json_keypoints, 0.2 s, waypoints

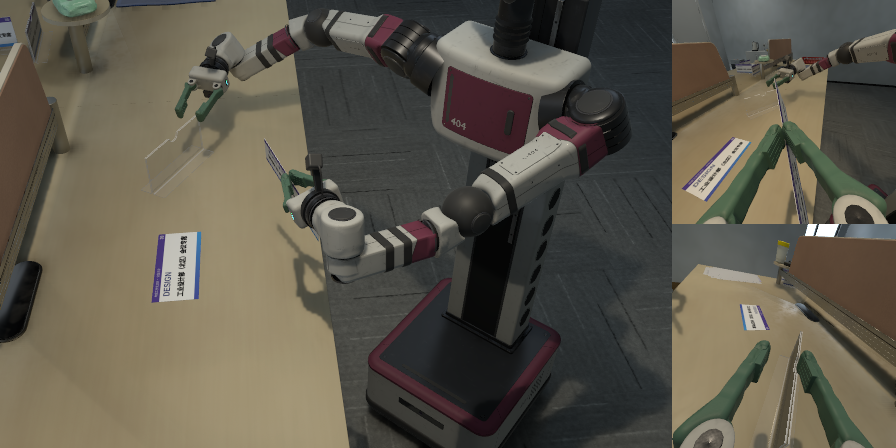R 321 -617 144, 91 33 -27, 34 -94 -1, 35. L 462 -186 239, -42 -88 -20, -90 37 23, 0. Camera 1232 529 1043, -59 -47 -65, -62 78 0
{"right": {"points": [211.9, -656.9, 175.7, 311.2, -591.3, 144.2, 329.9, -643.0, 143.5]}, "left": {"points": [511.9, -79.7, 263.6, 452.5, -182.1, 241.5, 470.5, -189.6, 236.9]}}

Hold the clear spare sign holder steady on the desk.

{"right": {"points": [204.9, -666.6, 162.4, 311.6, -614.6, 129.6, 323.5, -668.3, 129.5]}, "left": {"points": [511.9, -79.7, 263.5, 452.5, -182.0, 241.4, 470.6, -189.6, 236.8]}}
